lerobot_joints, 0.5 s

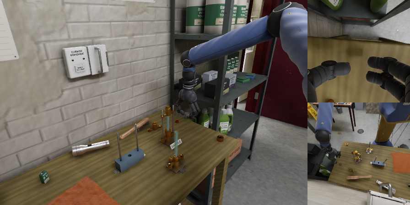R joints -25 110 -3 85 -61 19 -68, 585 -881 888, 3 -2 -100, -96 29 -4, 28, tips 0 -26 159, 15 25 160, -15 25 160. Torso joints 653. Base. Camera 250 100 1415, 46 -80 -39, -87 -48 -3
{"j1.pos": -24.6, "j2.pos": 110.1, "j3.pos": -2.7, "j4.pos": 85.3, "j5.pos": -60.7, "j6.pos": 18.7, "j7.pos": -68.4, "grip.pos": 18, "thumb_x.pos": 0.0, "thumb_y.pos": -25.9, "thumb_z.pos": 158.6, "index_x.pos": 15.2, "index_y.pos": 24.8, "index_z.pos": 159.7, "middle_x.pos": -15.2, "middle_y.pos": 24.7, "middle_z.pos": 160.3, "t1.pos": 653.3, "forward.pos": 0.0, "left.pos": 0.0, "turn_left.pos": 0.0}

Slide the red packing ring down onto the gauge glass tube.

{"j1.pos": -35.3, "j2.pos": 113.9, "j3.pos": 4.5, "j4.pos": 82.3, "j5.pos": -57.2, "j6.pos": 21.7, "j7.pos": -65.2, "grip.pos": 19, "thumb_x.pos": 0.0, "thumb_y.pos": -25.7, "thumb_z.pos": 158.6, "index_x.pos": 15.2, "index_y.pos": 25.2, "index_z.pos": 160.1, "middle_x.pos": -15.2, "middle_y.pos": 24.8, "middle_z.pos": 160.1, "t1.pos": 653.3, "forward.pos": 0.0, "left.pos": 0.0, "turn_left.pos": 0.0}
